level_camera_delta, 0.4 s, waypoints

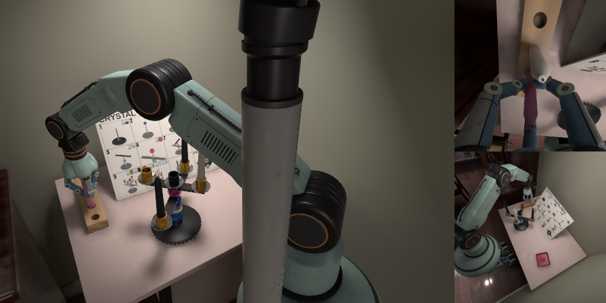R -394 671 657, -1 100 1, 98 1 20, 11, tips 0 -13 145, 11 7 145, -12 7 145. Base. Camera 769, 4 59 80, 100 -7 0

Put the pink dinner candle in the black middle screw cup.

R500479500500500500510t500524484i469482473m531482474 B500500500
